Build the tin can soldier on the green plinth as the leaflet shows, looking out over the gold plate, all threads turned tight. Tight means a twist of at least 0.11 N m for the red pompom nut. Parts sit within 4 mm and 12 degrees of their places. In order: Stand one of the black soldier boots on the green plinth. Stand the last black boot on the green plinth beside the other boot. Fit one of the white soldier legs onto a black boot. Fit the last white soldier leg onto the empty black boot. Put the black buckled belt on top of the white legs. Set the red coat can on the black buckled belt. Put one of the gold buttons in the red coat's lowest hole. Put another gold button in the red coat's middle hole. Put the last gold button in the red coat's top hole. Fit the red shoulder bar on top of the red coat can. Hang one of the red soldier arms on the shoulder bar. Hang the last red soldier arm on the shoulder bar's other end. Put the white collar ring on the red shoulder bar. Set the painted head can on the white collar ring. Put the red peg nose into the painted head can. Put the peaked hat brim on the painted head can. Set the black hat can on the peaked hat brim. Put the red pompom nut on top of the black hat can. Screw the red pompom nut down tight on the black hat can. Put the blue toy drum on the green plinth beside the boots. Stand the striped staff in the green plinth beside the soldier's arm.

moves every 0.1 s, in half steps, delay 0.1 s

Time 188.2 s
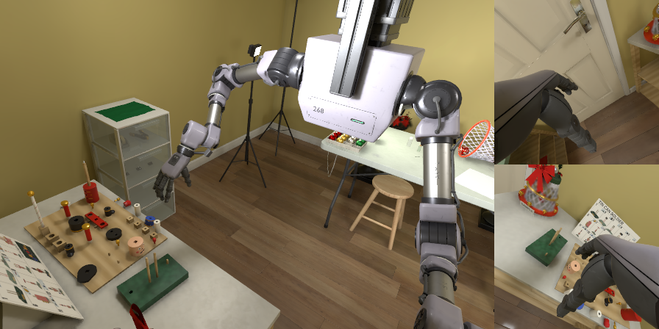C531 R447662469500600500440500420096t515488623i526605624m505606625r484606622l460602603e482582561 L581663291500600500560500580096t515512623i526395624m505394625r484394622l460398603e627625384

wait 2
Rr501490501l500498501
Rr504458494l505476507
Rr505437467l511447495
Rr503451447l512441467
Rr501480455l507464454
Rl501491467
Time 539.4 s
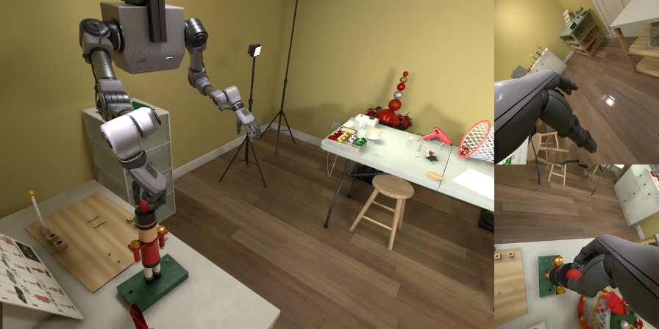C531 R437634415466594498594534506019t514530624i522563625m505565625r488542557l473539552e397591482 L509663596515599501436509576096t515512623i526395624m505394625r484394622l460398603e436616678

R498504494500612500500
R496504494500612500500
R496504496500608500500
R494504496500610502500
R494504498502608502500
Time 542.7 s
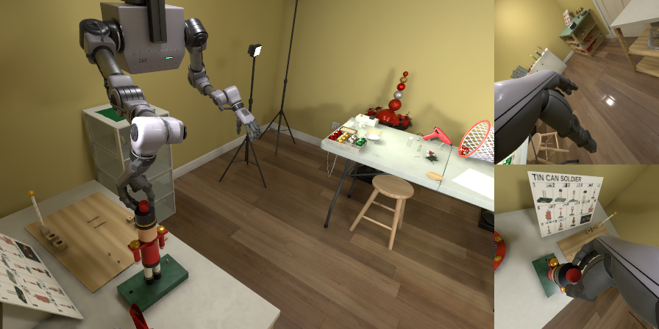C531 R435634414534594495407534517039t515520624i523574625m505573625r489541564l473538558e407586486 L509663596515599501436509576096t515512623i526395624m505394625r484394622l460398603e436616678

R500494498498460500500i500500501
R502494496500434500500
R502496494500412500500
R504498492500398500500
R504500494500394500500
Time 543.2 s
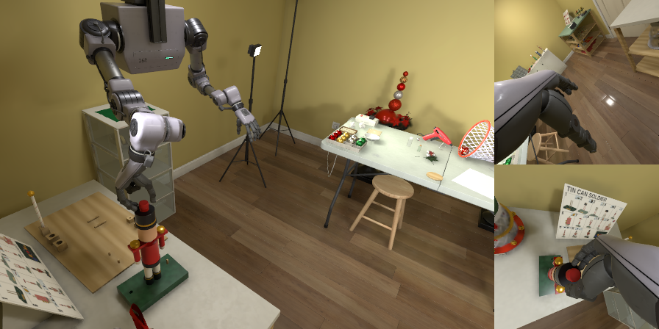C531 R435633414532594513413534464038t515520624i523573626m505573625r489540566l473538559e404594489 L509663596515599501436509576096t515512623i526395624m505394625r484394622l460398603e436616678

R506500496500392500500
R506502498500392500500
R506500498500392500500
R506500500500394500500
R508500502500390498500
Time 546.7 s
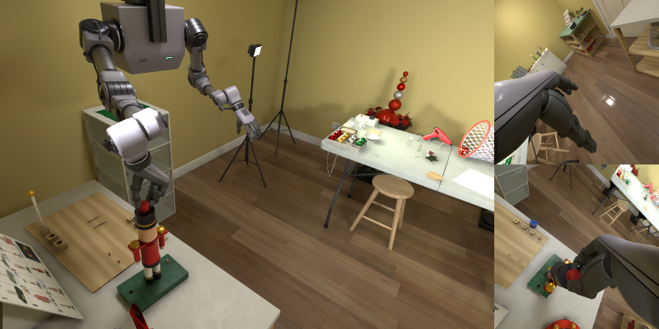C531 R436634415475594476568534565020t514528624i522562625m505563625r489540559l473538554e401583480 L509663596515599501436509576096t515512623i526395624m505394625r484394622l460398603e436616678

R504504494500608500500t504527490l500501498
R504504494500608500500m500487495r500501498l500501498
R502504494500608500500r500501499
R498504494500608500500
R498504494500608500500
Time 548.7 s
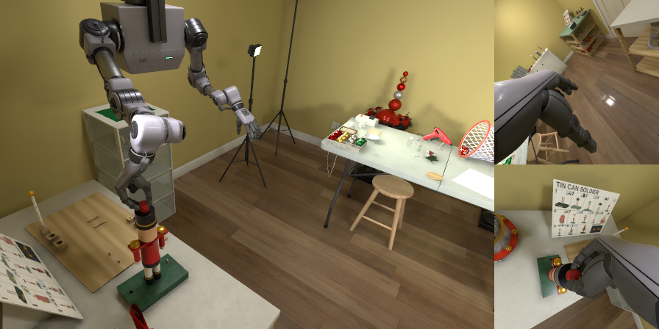C531 R435634414534594497406534506020t515528624i522562625m505563625r488542556l472540551e407588487 L509663596515599501436509576096t515512623i526395624m505394625r484394622l460398603e436616678

R502504504502524500500i499487495r500501499l500501500
hold
hold
hold
R500500500500500500500
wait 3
Rt502516496i499492498m500492497
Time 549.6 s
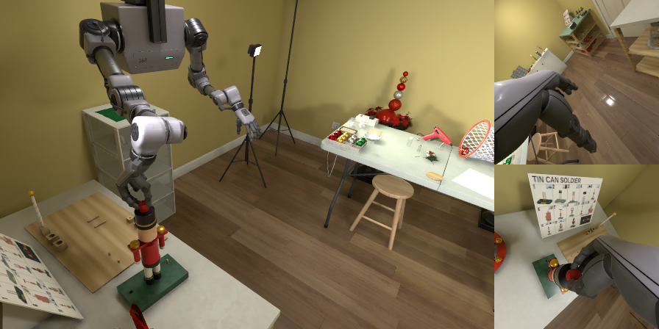C531 R435634414533594494407533517022t514527624i522563625m505564625r488543555l472540551e407586486 L509663596515599501436509576096t515512623i526395624m505394625r484394622l460398603e436616678

Rt500503500i500499500m500499500
Rt500499500i500501500m500501500
hold
Rt500500499i500501500m500501500
Rt500500499m500501500
Rt500497500i500504500m500504500
Rt500493500i501509500m500509500r500498504l500498503
Rm500507500r500499505l501498505
Rt500497500i500504500r500499505l501498506
Ri500501500r500499506l500499505
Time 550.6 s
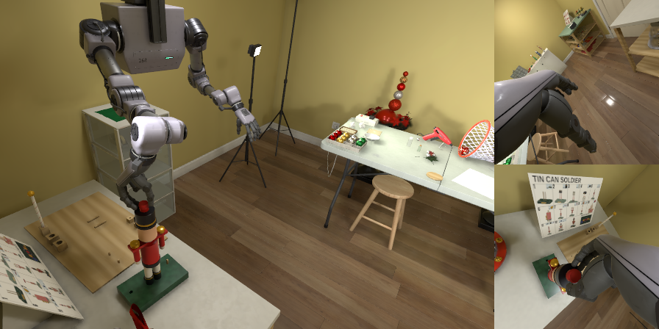C531 R435634414533594494407534517038t514520624i523573625m505573625r488542559l473538555e407586486 L509663596515599501436509576096t515512623i526395624m505394625r484394622l460398603e436616678

hold
R500500500500490498500r500499504
R500496498500466498500l500500501
R502494496500440500500
R504496496500414500500
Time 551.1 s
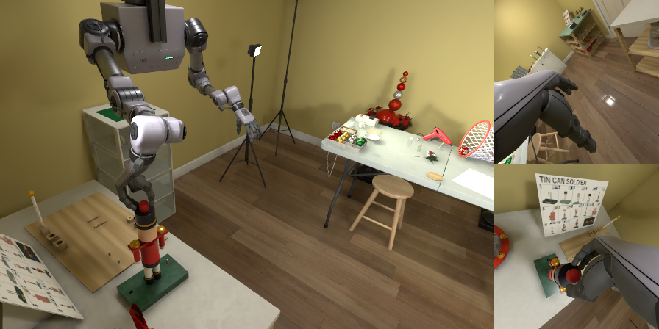C531 R435633414534594500406534500038t514520624i523573625m505573625r489540566l473538559e406590487 L509663596515599501436509576096t515512623i526395624m505394625r484394622l460398603e436616678

R504500496500400500500
R504502494500394500500
R506500494500392500500
R506500498500392500500
R506500498500392500500
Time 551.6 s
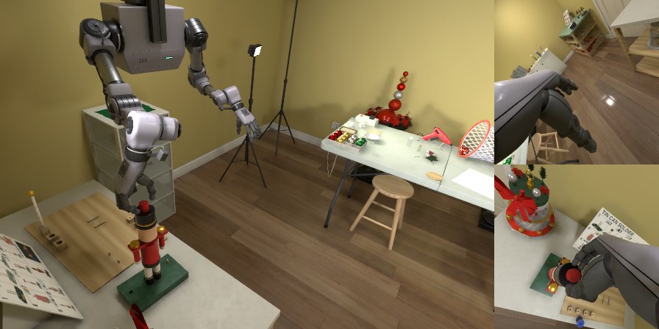C531 R436633414522594526438534429038t514520624i523573625m505573625r489540566l473538560e402597490 L509663596515599501436509576096t515512623i526395624m505394625r484394622l460398603e436616678

R506500500500392500500
R506500500500392498500
R506502502500392498500
R506500504500394500500
R506498506500392500500
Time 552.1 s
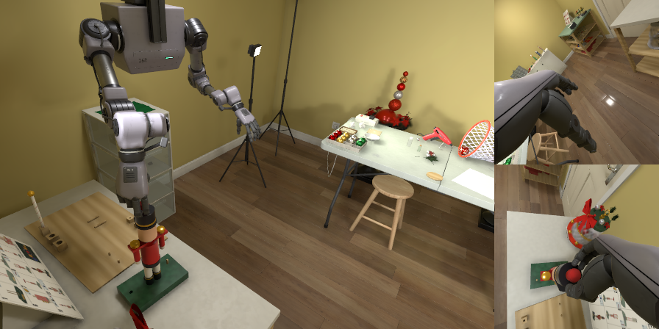C531 R436633414486594532537535414038t514520624i523573625m505573625r489540566l473538560e396600488 L509663596515599501436509576096t515512623i526395624m505394625r484394622l460398603e436616678

R504500506500392498500
R502500506500390498500
R500500506500392500500
R500500506500392500500
R498500506500392500500
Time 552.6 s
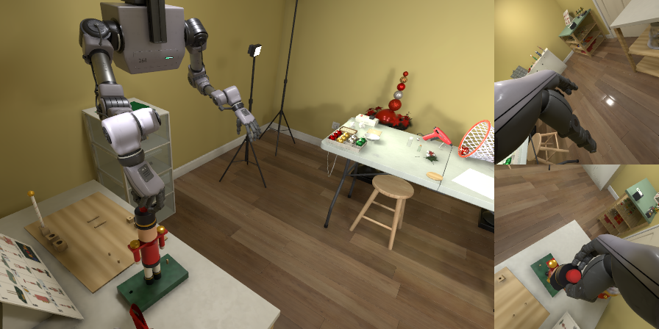C531 R436633415467594508591534477038t514520624i523573625m505573625r489540566l473538560e396595484 L509663596515599501436509576096t515512623i526395624m505394625r484394622l460398603e436616678

R496498506500394500500
R496500506500392500500
R496500506500392500500
R494500504500400500500
R494502502500418500500
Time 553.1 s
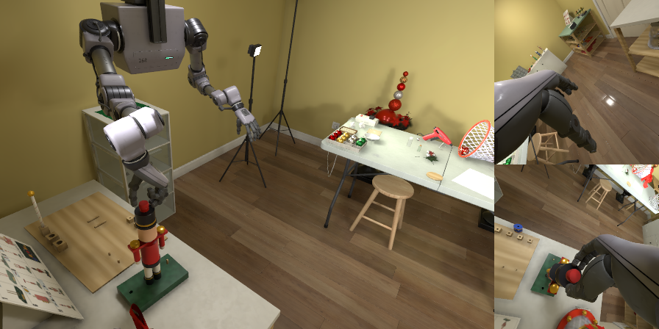C531 R436633415476594476567534565038t514520624i523573625m505573625r489540566l473538560e401584480 L509663596515599501436509576096t515512623i526395624m505394625r484394622l460398603e436616678

R496504502500440500500t501502501i500498500m500497500
R498502500500470500500t501504501i500495500m500495500
R500500500t500504500m500495500
Rt500505500i500495500m500495500
Rt500505500i500495500m500495500
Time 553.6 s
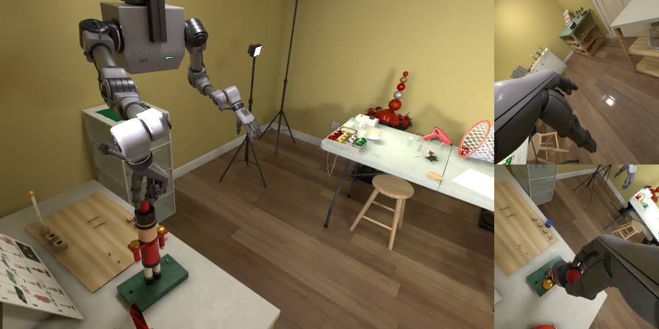C531 R436634415489594468532534588030t515524624i522569625m505568625r489540566l473538560e404578480 L509663596515599501436509576096t515512623i526395624m505394625r484394622l460398603e436616678

Rt500504500i500495500m500495500
Rt500505500i500495500m500495500
Rt500500499i500495500m500499500
Rt501509498i500497499m500496498l500500499
Rt502520494i499493497m500491496r500500497l500500498
Rt502525492i499491496m500490495l500500497
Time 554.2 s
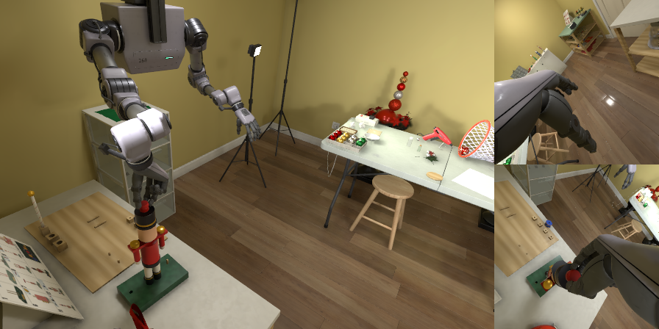C531 R436634415489594468532534588022t515526624i522563626m505563625r489540566l473538559e404578480 L509663596515599501436509576096t515512623i526395624m505394625r484394622l460398603e436616678

Rt502521493i499492497m500491496r500500497
Rt502520494r500500497l500500498
R500502500m500490496l500500498
R500504500500510500500r500500497l500500498
R502504498500534500500
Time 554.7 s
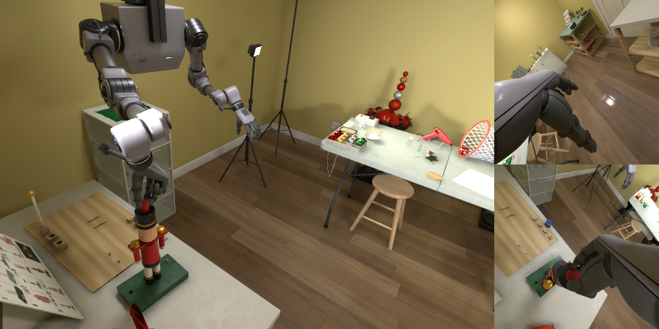C531 R436634415489594468533534588020t515528624i522563625m505564625r489540561l473538556e404578480 L509663596515599501436509576096t515512623i526395624m505394625r484394622l460398603e436616678

R504504498500562500500t502522493i499490497m500489496r500501497l500501498
R506504498500588500500t503525492i499489497m500487495l500501498
R504504496500602500500t503528490i499488496m500486494r500501498l500501498
R504504496500608500500r500501499l500501498
R502504494500612500500i499488496r500501499
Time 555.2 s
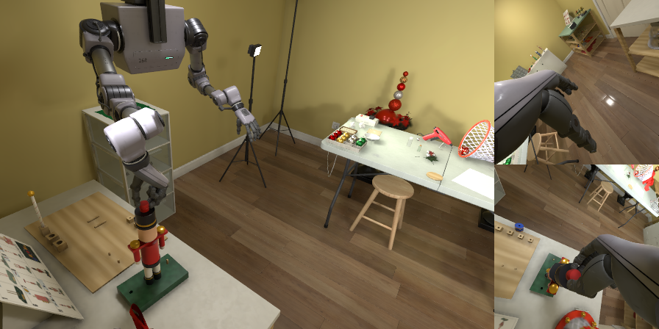C531 R436634415472594480578534553019t515529624i522563625m505564625r488541557l473539553e400586481 L509663596515599501436509576096t515512623i526395624m505394625r484394622l460398603e436616678

R502504494500612500500r500501499l500501499
R500504494500608500500
R498504494500608500500
R496504494500612502500
R496504494500610502500
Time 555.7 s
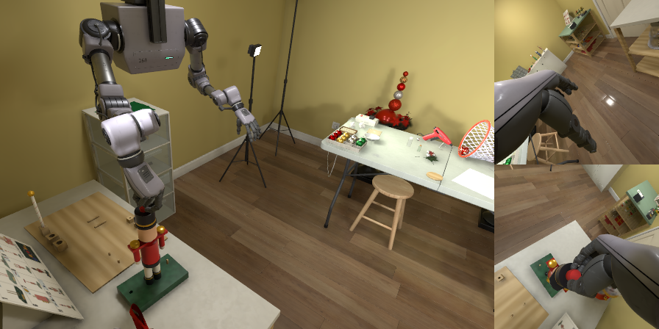C531 R436634414471594517581534452019t514529624i522562625m505564625r488542556l472540551e395598486 L509663596515599501436509576096t515512623i526395624m505394625r484394622l460398603e436616678

R496504496500610500500
R494504498500610500500
R492504500502612500500
R492504500502610500500
R494504502502608502500
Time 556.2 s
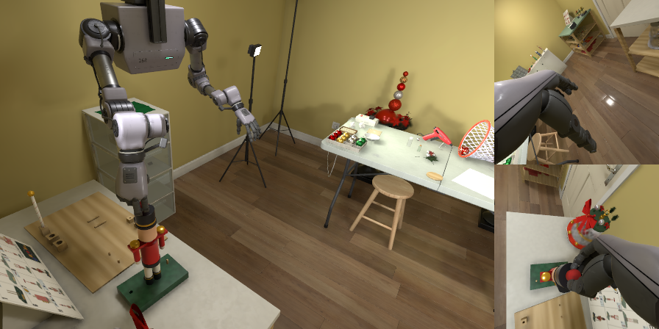C531 R436634414497594534509534406019t514529624i522562625m505564625r488542556l472540551e397601490 L509663596515599501436509576096t515512623i526395624m505394625r484394622l460398603e436616678

R494504504502610502500
R494504506500608502500
R496504506500606500500
R496504506502596500500
R498504506502580500500
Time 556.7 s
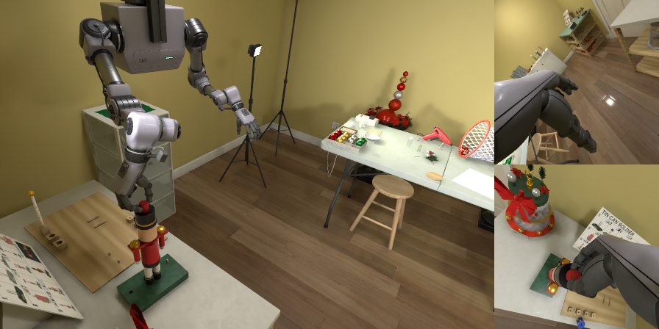C531 R435634414529594518421534450019t514528624i522562625m505564625r488542556l472540551e404594489 L509663596515599501436509576096t515512623i526395624m505394625r484394622l460398603e436616678

R500504508502568500500
R500504508502564500500
R500504506500560500500t505528489
R500504506500550500500
R502504504502536500500
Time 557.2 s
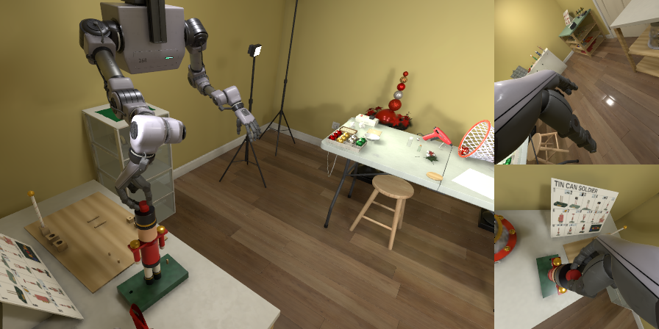C531 R435634414534594498406534505019t514529624i522562625m505564625r488542556l472540551e407588487 L509663596515599501436509576096t515512623i526395624m505394625r484394622l460398603e436616678

R502504504502520500500
hold
R502504502500500498500
hold
hold
R500500500500500500500
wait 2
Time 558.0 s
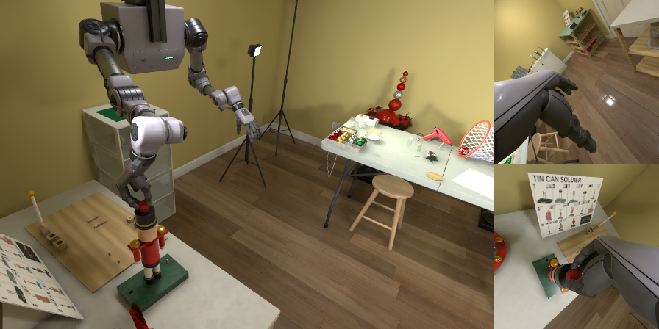C531 R435634414533594494407534517019t515529624i522563625m505564625r488542556l472540551e407586486 L509663596515599501436509576096t515512623i526395624m505394625r484394622l460398603e436616678

hold
Rt503519494i499491497m500490496
Rt501506499i500497499m500497499
Rt500499500i500501500m500501500
hold
Ri500501500m500501500
Rt500500499m500501500
Rt500497500i500503500m500504500
Rt500493500i501508500m500508500r500499503l500499503
Ri501508500r500499505l500499504
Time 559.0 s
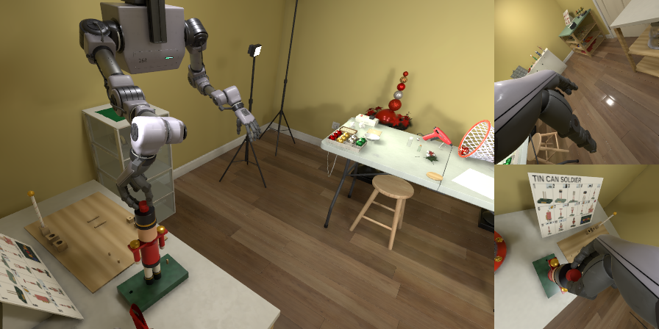C531 R435634414533594494407534517030t514524624i522568625m505570625r488542557l472540552e407586486 L509663596515599501436509576096t515512623i526395624m505394625r484394622l460398603e436616678

Rr500499505l500499504
Rm500501500r500499506l500499505
Rt501500500r500499505
R500500500500494500500l500499503
R502498500500474498500
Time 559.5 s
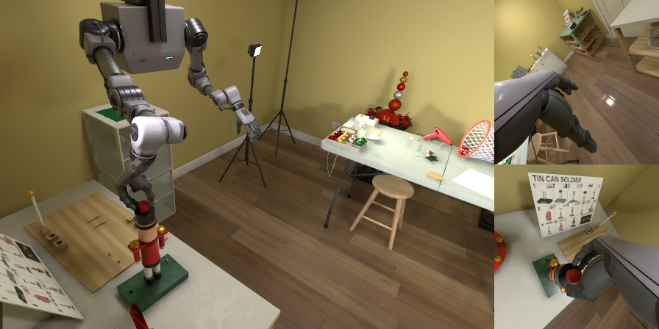C531 R435634414533594494407534516038t515520624i523573625m505574625r489540565l473538558e407587486 L509663596515599501436509576096t515512623i526395624m505394625r484394622l460398603e436616678

R502496498500450498500r500500501
R502496496500426500500
R502498494500408500500
R504500494500404500500
R504500496500404500500
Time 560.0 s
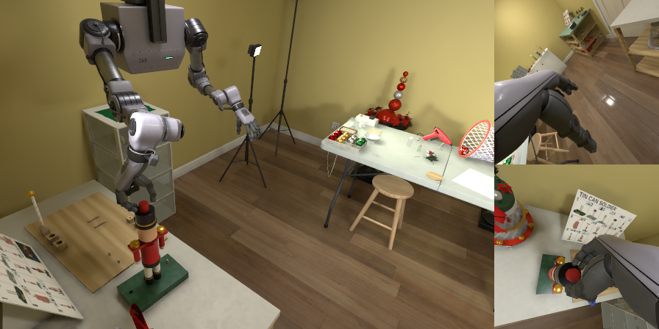C531 R435633414531594515416535459038t515520624i523573625m505574625r489540566l473538559e405593489 L509663596515599501436509576096t515512623i526395624m505394625r484394622l460398603e436616678

R506500496500402500500
R506502498500402500500
R506500498500402500500
R506500500498400500500
R506500500498402498500
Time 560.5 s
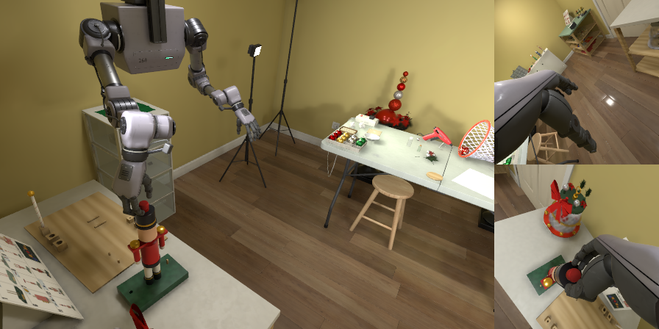C531 R436633414506594534482534408038t515520624i523573625m505574625r489540566l473538559e400599490 L509663596515599501436509576096t515512623i526395624m505394625r484394622l460398603e436616678

R506502502500402498500
R504498502500400500500
R504498504500400500500
R504500506500402500500
R502500506500404500500
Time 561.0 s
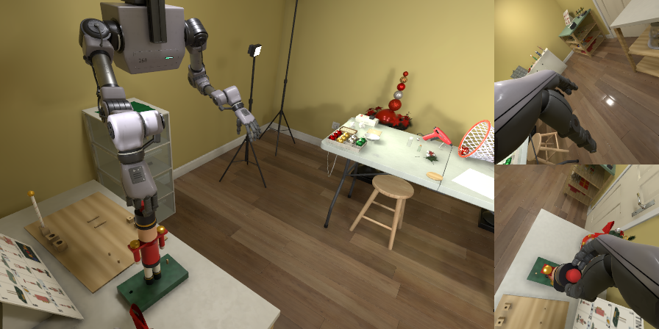C531 R436633415477594525564534431038t515520624i523573625m505574625r489540566l473538559e396599488 L509663596515599501436509576096t515512623i526395624m505394625r484394622l460398603e436616678

R502502504500420500500
R502504504500440500500t500501500i500499500m500498500
R500504502500468500500t500504500i500496500m500495500
Rm500495500
Rt500504500i500496500m500495500
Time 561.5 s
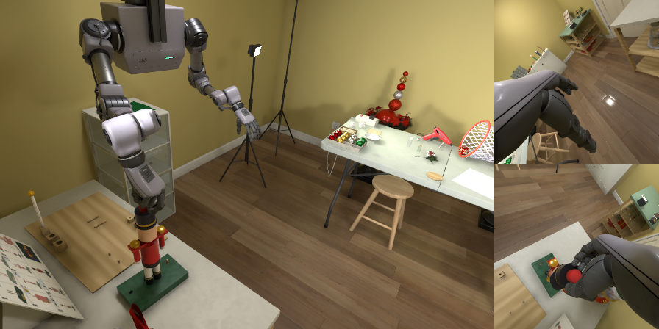C531 R436634415467594509590534475032t515523624i523570625m505569625r489540566l473538559e396596485 L509663596515599501436509576096t515512623i526395624m505394625r484394622l460398603e436616678

Rt500503500i500496500m500495500
Rt500503500i500496500m500495500
Rt500503500i500496500m500495500
Rt500503500i500496500m500499500
Rt500499500i500496500
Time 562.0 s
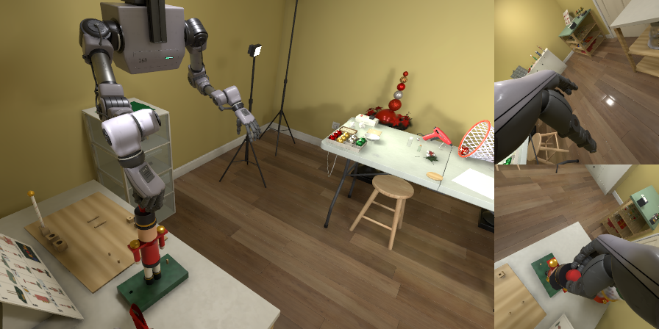C531 R437634415467594509590534474023t515526624i522564625m505564626r489540566l473538559e396596485 L509663596515599501436509576096t515512623i526395624m505394625r484394622l460398603e436616678

Ri500495500
Rt500507498i500498499m500495498
Rt501519496i500494498m500491497r500500497l500500498
Rt501518496m500492497
R500502500t502519495i499493498m500490496r500500497l500500497
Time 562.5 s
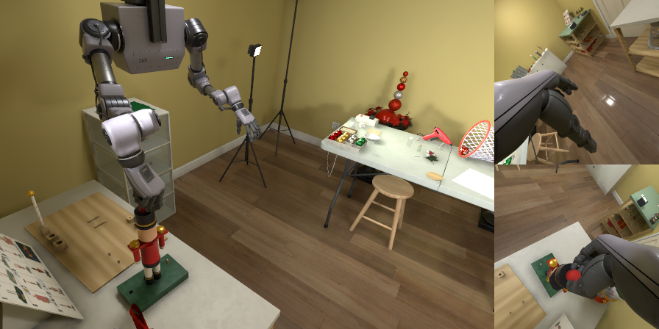C531 R437634415467594509590534474020t515528624i522563625m505564626r489540564l473538558e396596485 L509663596515599501436509576096t515512623i526395624m505394625r484394622l460398603e436616678

R500504500500504500500t502519494i499491497m500489495r500500497
R498504500500516500500t502520494l500500498
R498504498502532500500t502523493i499490497m500487495r500500497l500500498
R498504498502548500500t503525491i499489496m500486494r500501497l500500498
R498504498500556500500t504527490m500485494l500501498
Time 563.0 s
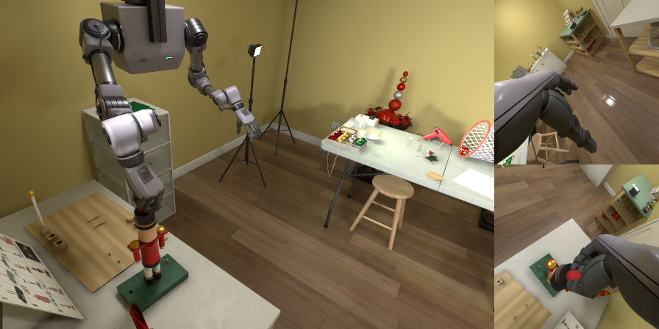C531 R437634414470594516583534455020t514528624i522561625m505564625r488541559l473538554e395597485 L509663596515599501436509576096t515512623i526395624m505394625r484394622l460398603e436616678

R496504498500562502500r500501497l500501498
R496504498500562502500m500485493l500501498
R496504498500562500500r500501498
R496504500502562500500
R496504500502562502500l500501499
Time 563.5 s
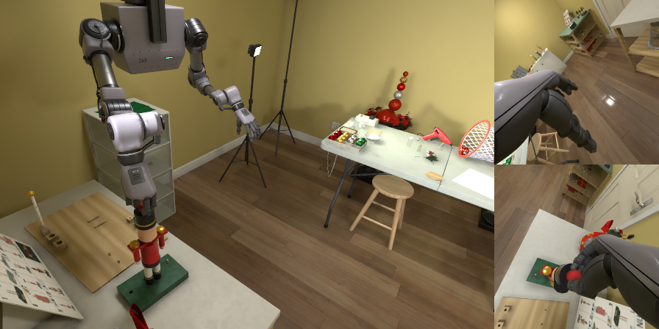C531 R437634414482594528550533420019t513528624i522561625m505564625r488542556l473539552e395600488 L509663596515599501436509576096t515512623i526395624m505394625r484394622l460398603e436616678

R496504500500562502500
R496504500500562502500
R496504500502562500500t508527490r500501500l500501500
R494504500502564500500
R494504502502558502500
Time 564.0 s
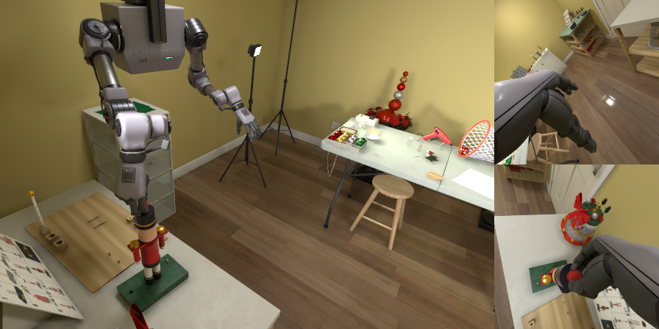C531 R436634414503594534494534406019t512528624i522561625m505564625r488543556l472540551e398600490 L509663596515599501436509576096t515512623i526395624m505394625r484394622l460398603e436616678

R500500500500492500500
hold
hold
hold
hold
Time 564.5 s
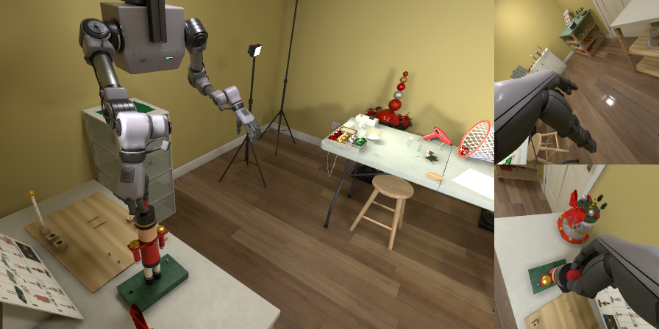C531 R436634414501594534498534406019t515529624i522562625m505564625r488543556l472540551e398600490 L509663596515599501436509576096t515512623i526395624m505394625r484394622l460398603e436616678

R500502502500506500500
R500504504502512502500
R500504504502514502500
R500504502502512502500t508527490m500484493
hold
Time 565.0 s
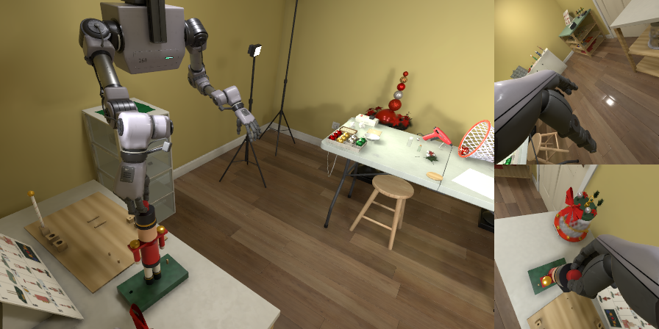C531 R436634414503594534490534406019t514529624i522562625m505564625r488543556l472540551e399600490 L509663596515599501436509576096t515512623i526395624m505394625r484394622l460398603e436616678

R500504502500504500500
hold
hold
R500504504502490500500
R500504504502478500500
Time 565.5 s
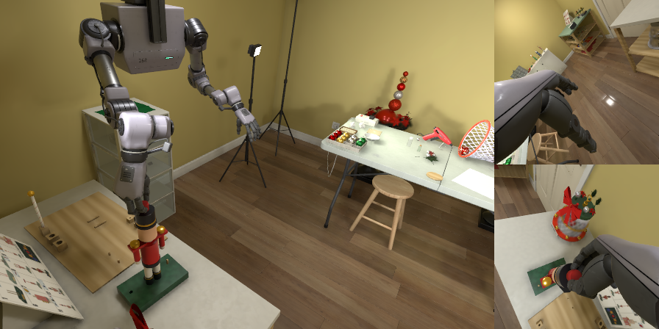C531 R436634414504594533490534406019t514529624i522562625m505564625r488543556l472540551e399600490 L509663596515599501436509576096t515512623i526395624m505394625r484394622l460398603e436616678

R502504502502474500500
R502504502502472500500
R502504502502472500500
R502504502500474500500
R502504504500484500500
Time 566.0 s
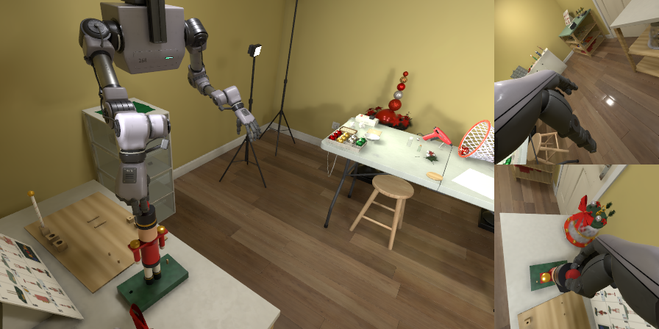C531 R436634414495594534514534407019t519528624i522562625m505563625r488543556l472540551e397600490 L509663596515599501436509576096t515512623i526395624m505394625r484394622l460398603e436616678

R500504504t501527490i499488496m500486494
hold
hold
R500500500500500500500
hold
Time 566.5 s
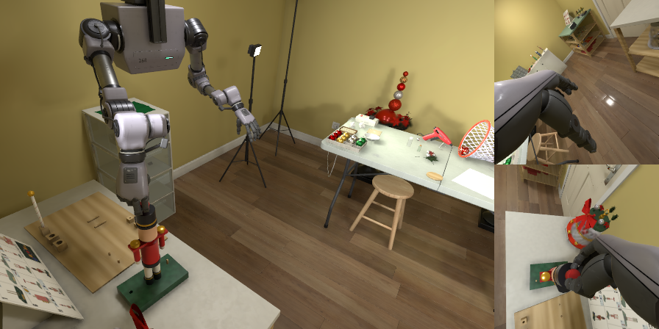C531 R436634414493594533518534408019t519528624i522562625m505563625r488543556l472540551e397601490 L509663596515599501436509576096t515512623i526395624m505394625r484394622l460398603e436616678

Rt500526490
hold
hold
Rt500514496i500494498m500493497
Rt501500500i500499500m500499500
Rt500499500i500501500m500501500
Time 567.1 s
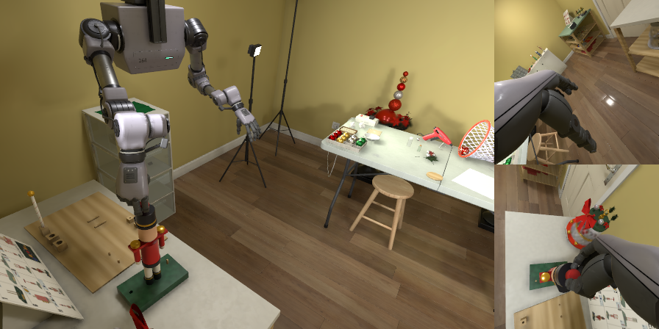C531 R436634414493594533518534408020t518528624i522563625m505563625r488543556l472540551e397601489 L509663596515599501436509576096t515512623i526395624m505394625r484394622l460398603e436616678

hold
Rt500500499i500501500m500501500
Rt500499500i500501500m500501500
Rt500496500i500505500m500506500
Rt499493500i501509500m500510499r500498504l500498504
Rt498495500m500508499r500499505l501497505
Rt497498500m500503500r500499505l501498506
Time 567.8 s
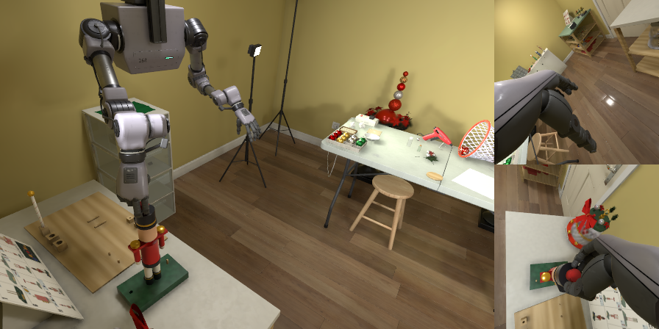C531 R436634414493594533518534408035t518521624i523571625m505572625r488542558l473539553e397601489 L509663596515599501436509576096t515512623i526395624m505394625r484394622l460398603e436616678

Rr500499505l500499504
Rr500499504l500500503
R502490496r500499504
R506474488l500500501
R513454482502498500500t500496500i500504500m500504500
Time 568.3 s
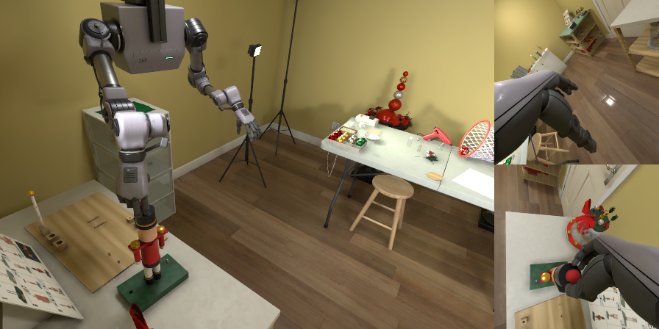C531 R437632413493594533518534408038t515520624i523573625m505573625r489540566l473538559e398599488 L509663597515599501436509576096t515512623i526395624m505394625r484394622l460398603e436616678

R521438483t500493500i501507500m500507500
R530446505500492498500
R541474543500484496500
R537510577500476494500
R525536593500468492500
